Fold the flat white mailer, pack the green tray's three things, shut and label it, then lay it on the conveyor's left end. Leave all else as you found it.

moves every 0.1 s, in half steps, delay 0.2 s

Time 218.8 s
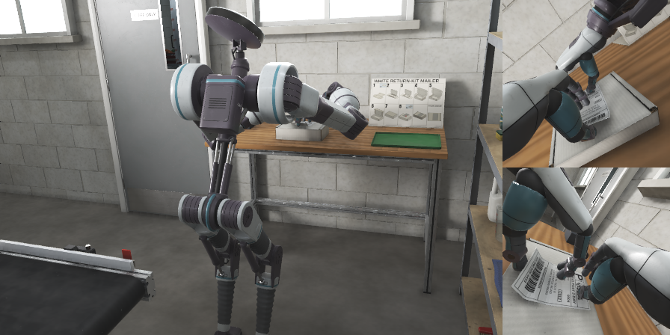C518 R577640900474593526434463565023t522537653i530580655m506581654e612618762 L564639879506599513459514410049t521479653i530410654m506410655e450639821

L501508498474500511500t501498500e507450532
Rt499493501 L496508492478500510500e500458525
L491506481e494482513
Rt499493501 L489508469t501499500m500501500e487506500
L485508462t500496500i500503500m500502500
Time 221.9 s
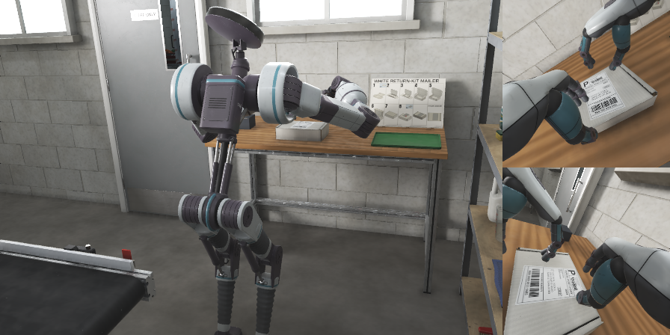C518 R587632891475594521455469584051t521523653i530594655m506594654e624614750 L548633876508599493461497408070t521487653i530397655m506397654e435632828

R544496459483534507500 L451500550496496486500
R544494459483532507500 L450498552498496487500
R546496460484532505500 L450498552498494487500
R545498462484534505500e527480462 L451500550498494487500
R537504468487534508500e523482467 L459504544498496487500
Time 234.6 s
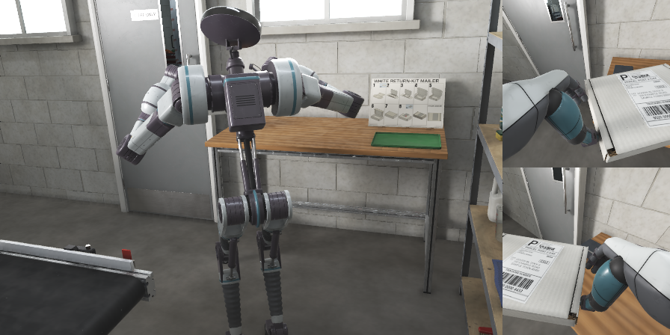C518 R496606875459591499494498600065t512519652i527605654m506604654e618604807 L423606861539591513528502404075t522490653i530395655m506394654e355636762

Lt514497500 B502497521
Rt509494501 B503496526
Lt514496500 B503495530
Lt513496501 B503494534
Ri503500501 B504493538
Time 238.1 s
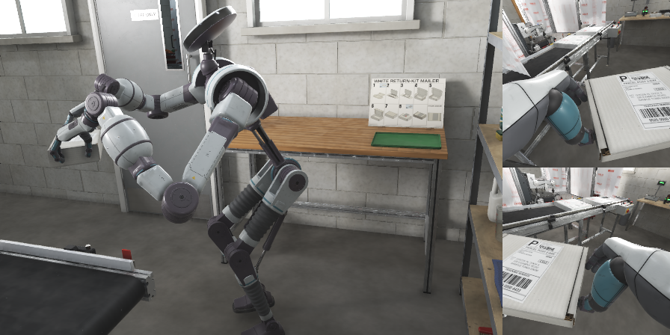C518 R314606721506591459402498482068t514516652i527603655m506605654e366604850 L335606651481591538591502541071t515486652i527395655m506395654e441636595

B508488576
B508488574
B508488572
B508489570
B507489567
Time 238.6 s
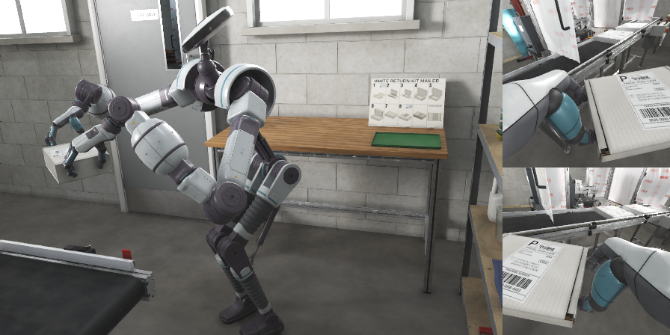C518 R320606673518591462411498454068t514515652i527603655m506605654e332604813 L361606613471591530575502566071t515486652i527395655m506395654e479636591

B506490564
B506491561
B506491558
B506491555
B506491551
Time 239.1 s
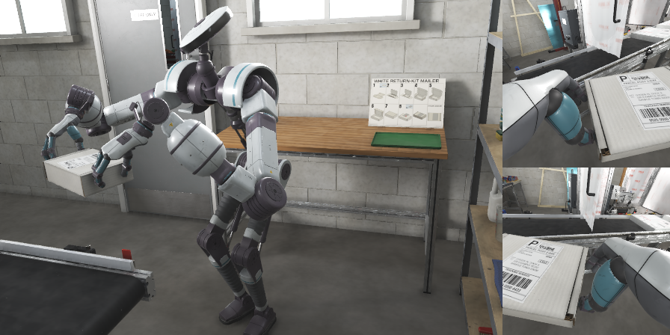C518 R336606636526591468426498433068t514515652i527603655m506605654e312604774 L391606588464591522556502583071t515486652i527395655m506395654e510636597

B505492547
B504493543
B504494540
B504494536
B503495531
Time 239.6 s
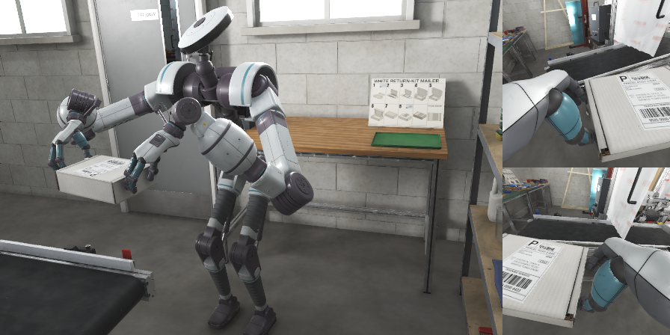C518 R353606612532591474439498420068t514515652i527603655m506605654e304604743 L416606575461591515540502592071t515486652i527395655m506395654e532636606

B503496527
B502496523
B502497519
B501498514
B501499509
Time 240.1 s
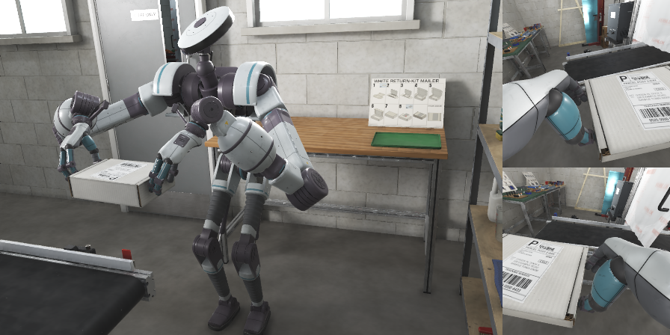C518 R366606599535591478449498414068t514515652i527603655m506605654e302604723 L433606569459591510529502596071t515486652i527395655m506395654e544636613

B501499505
hold
hold
hold
hold
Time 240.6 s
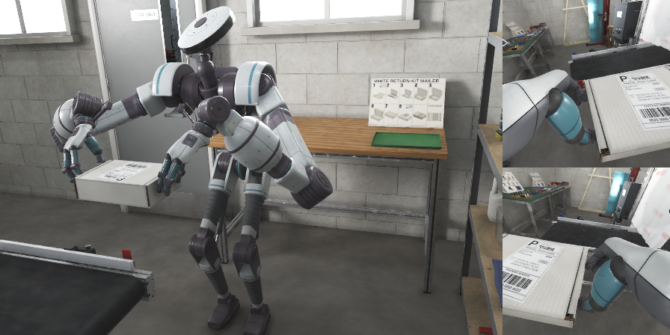C518 R370606595535591479452498412068t514515652i527603655m506605654e302604717 L438606568459591509526502597071t515486652i527395655m506395654e548636616

R500500500500500500500 L500500500500500500500
R500500500 L500500500 B505500500
B516499501
B528498502
B539497503
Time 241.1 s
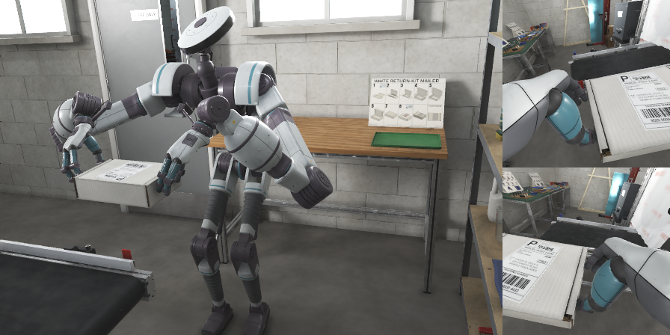C518 R369606595535591478452498412070t516514653i529604655m506605654e302604717 L438606567459591509525502597072t517487652i529395655m506395654e548636615

B548497503
B556496504
B561496504
B564496504
B564496504
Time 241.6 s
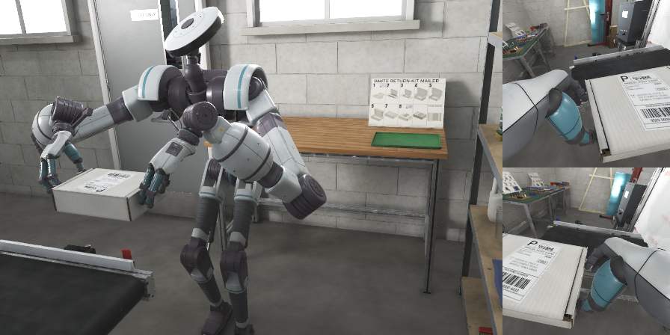C518 R360606571535591479453498412070t516514653i529604655m506605654e293604695 L429606544459591508524502597072t517487653i529395655m506395654e539636596

B562496505
B558496504
B552496503
B543497503
B533498503
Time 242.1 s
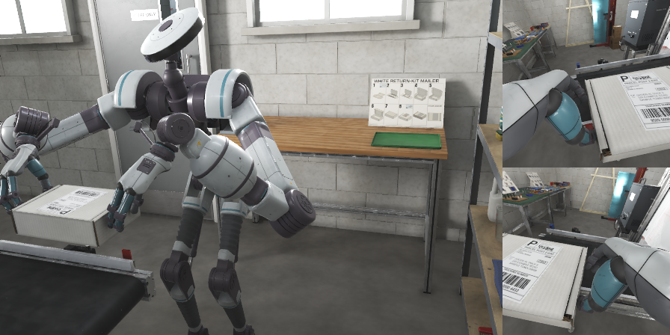C518 R348607538536591480454498411070t516514653i529604655m506605654e279604661 L418607512459591508523502597072t517487653i529395655m506395654e527636566

B522498502
B511499500
hold
hold
hold
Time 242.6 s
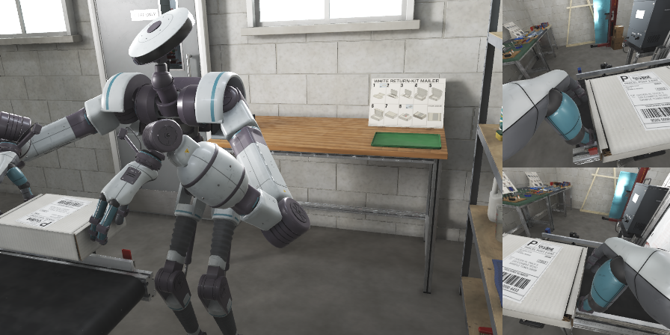C518 R343607525536591480455498411070t516514653i529604655m506605654e272604645 L413607499459591508522501597072t517487653i529395655m506395654e521636552

hold
hold
hold
hold
hold
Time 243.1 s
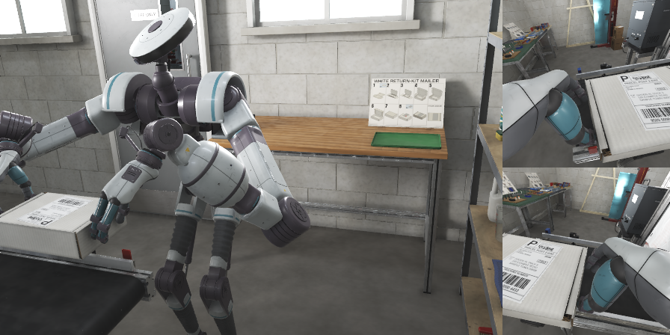C518 R343606525536591480455498411070t516514653i529604655m506605654e272604646 L413607500459591508522502597072t517487653i529395655m506395654e521636552

R498500472 L481500479
R489502440499498497500 L467500452501502503500
R480504416 L458502426
R473504406499498497500 L454504414
R474500404e523500440 L454502414
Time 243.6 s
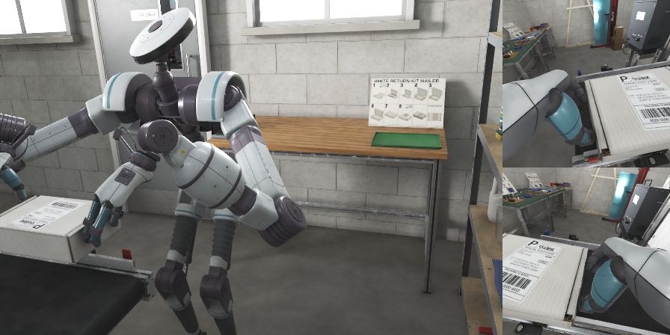C518 R341606518536591480455498411070t515514652i527604655m506605654e274605642 L410606493459591508522501597072t516487652i528395655m506395654e518635550

R476502409e524498443 L456502419
R480514423e523504455 L460514433
R488530440 L468530448
R495544456 L473546464
R499550468 L478552476
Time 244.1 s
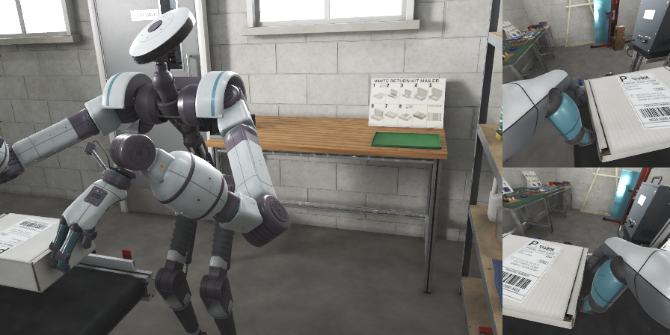C518 R332609495537591481456499410070t515514652i527604655m506605654e280605627 L401609470459591509522501597071t516486652i527394655m506395654e506630542

R505554478498498499500 L483556486
R507554483 L485554493
R509554490 L488554498499500502500
R510550495 L489550503
R511546499 L489544507
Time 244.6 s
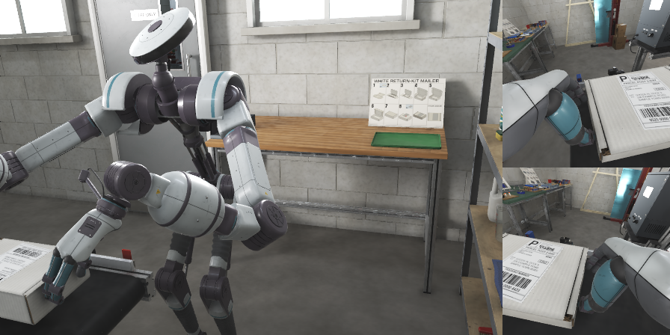C518 R329624488536591481456499410070t515514652i527604655m506605654e283612626 L399624463459591508522501598072t515487652i527395655m506395654e504636546

R511538499e501514509 L491538508
R511530499 L491532508
R511524497 L490526505
R511518497 L490518505
R511518497 L490518505
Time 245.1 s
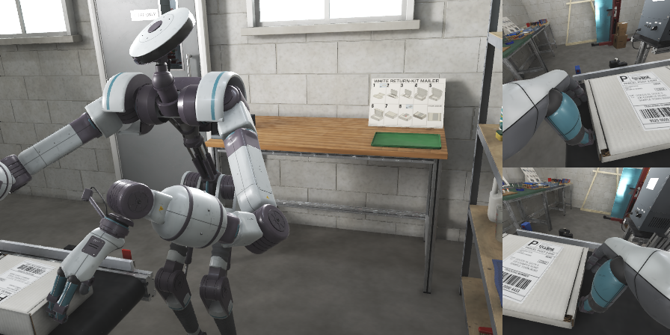C518 R329633488536591480456498410070t515514652i527604655m506605654e283615628 L399633464459591508522502598072t515487652i528395655m506395654e506640549

L488518505
R510514495
hold
hold
R500508500 L500508500
R488506505 L510504495
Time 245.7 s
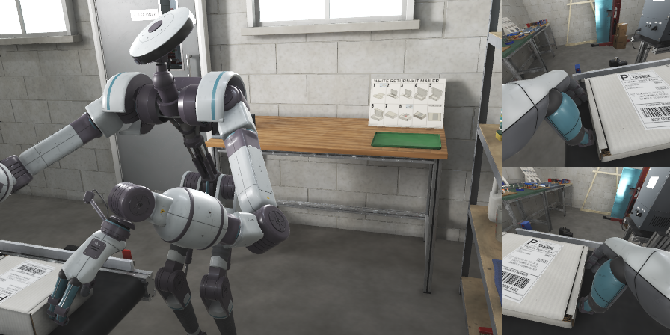C518 R329634488536591480456498410072t515513652i528605655m506605654e284616629 L399634464459591507521502598073t515488652i528394655m506395654e506641550

R479498508 L521496492e521490498
R469480511t502498501i500501500 L530480491
R469448513 L535448490m500499500
R472422514t500499500 L532422493
R478408524e479456508 L530410505t500501500
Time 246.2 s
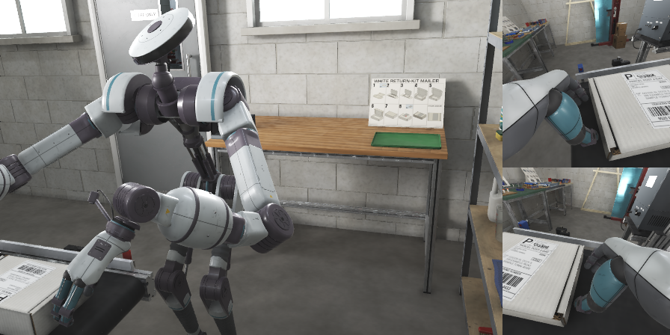C518 R325633490537591480457498410073t521511653i530605655m506605654e282615631 L403633462459591508522502597074t521489653i530395655m506395654e510639550

R490412539e476458518 L530412524
R506418561e473464531 L535418549
R520430577e472472542 L536428572
R524432585e473470546 L538432581
R522434582 L536434578
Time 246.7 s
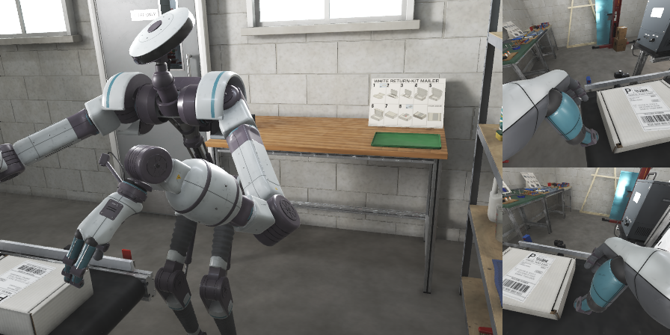C518 R322609501537591480456498410075t521510653i530606655m506606654e274604638 L413609469458591508522502598075t521489653i530395655m506394654e516630546

R520442571 L530442566
R516458557 L523458553
R509478530 L512478529
L503494509
R501502498
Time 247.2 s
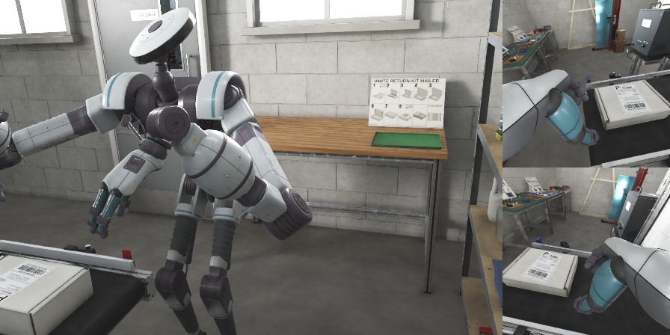C518 R327594520537591479456497410075t521510653i530606655m506606654e270598647 L420595486458591507522503598075t521490653i530395655m506394654e522627546

hold
hold
L500498500
hold
hold
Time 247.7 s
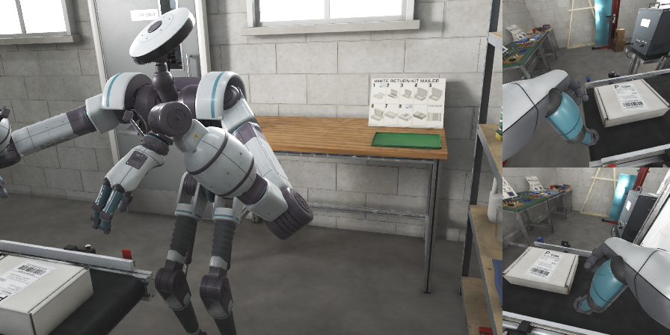C518 R327594521537591480456498410075t521510653i530606655m506606654e270598647 L421594488458591508522502597075t521490653i530395655m506394654e523626546

hold
hold
hold
hold
hold
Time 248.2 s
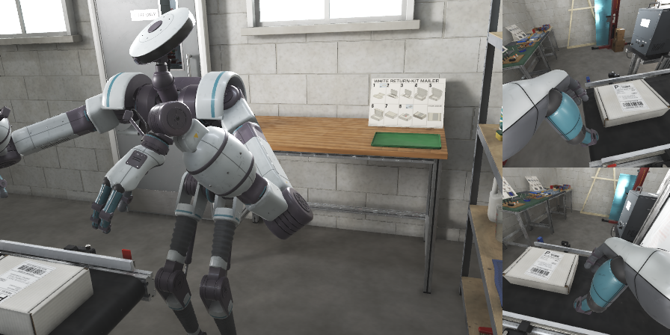C518 R327594521537591480456498410075t521510653i530606655m506606654e270598647 L421594487459591508522501597075t521490653i530395655m506394654e523626546

hold
hold
hold
hold
hold
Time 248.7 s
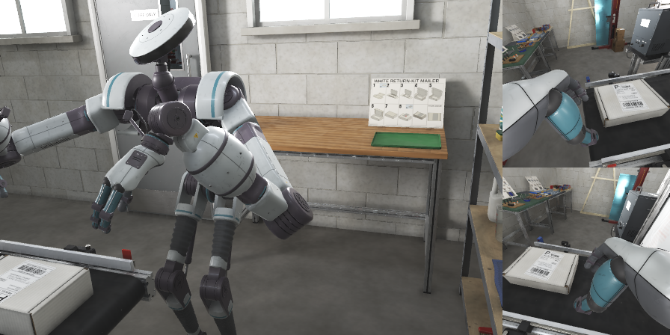C518 R327594521537591480456498410075t521510653i530606655m506606654e270598647 L421594487459591508522501597075t521490653i530395655m506394654e523626546

done
